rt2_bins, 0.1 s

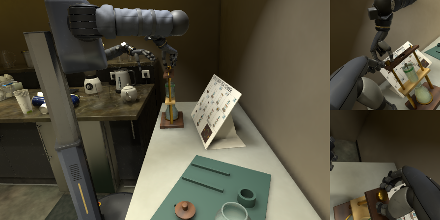R 510 115 1184, 0 -1 -100, 95 32 -1, 30, tips 15 24 124, 24 69 125, 6 69 125, -10 39 63, -22 40 56. L 405 255 1191, 20 -52 -83, -53 65 -54, 96, tips 15 12 123, 21 -106 124, 4 -106 125, -13 -107 122, -28 -104 102. Camera 27 -992 1383, 34 86 -37, 92 -39 -7

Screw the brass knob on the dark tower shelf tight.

0 128 128 128 127 128 163 174 128 128 128 128 128 128 128 128 128 128 128 129 128 128 128 128 128 128 128 128 128 0 128 128 128 128 128 128 128 128 128 128 128 128 128 128 128
